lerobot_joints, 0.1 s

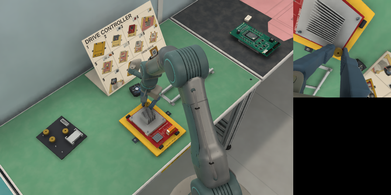R joints 17 38 105 6 32 49, 569 -153 50, 10 3 -99, 94 32 10, 22. Torso joints 175. Base. Camera -120 407 1273, 46 -38 -80, -63 -78 1
{"j1.pos": 17.4, "j2.pos": 38.0, "j3.pos": 105.5, "j4.pos": 6.5, "j5.pos": 31.5, "j6.pos": 48.6, "grip.pos": 24, "t1.pos": 175.2, "forward.pos": 0.0, "left.pos": 0.0, "turn_left.pos": 0.0}

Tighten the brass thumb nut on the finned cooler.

{"j1.pos": 17.0, "j2.pos": 37.8, "j3.pos": 105.9, "j4.pos": 4.2, "j5.pos": 30.0, "j6.pos": 65.9, "grip.pos": 41, "t1.pos": 175.2, "forward.pos": 0.0, "left.pos": -0.1, "turn_left.pos": 0.0}
